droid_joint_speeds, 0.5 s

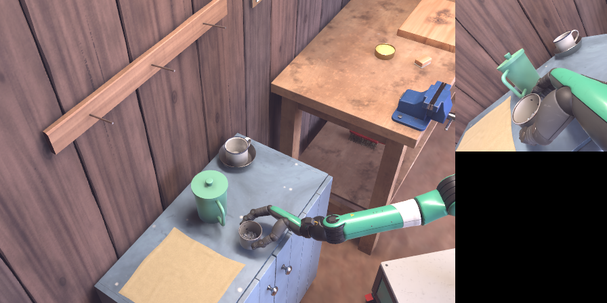R joints 5 16 63 -69 -25 151, 827 -125 47, 91 16 -39, 17 -98 0, 65, tips 21 15 153, 30 100 154, 6 101 154. Camera 1007 772 1414, -9 -68 -73, -98 18 -4

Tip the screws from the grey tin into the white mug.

[0.22, -0.09, 0.50, 1.00, -0.04, -1.13, 0.58, 0.000, 0.000, 0.000, 0.000, 0.000, 0.000, 0.000, 0.000, 0.000]
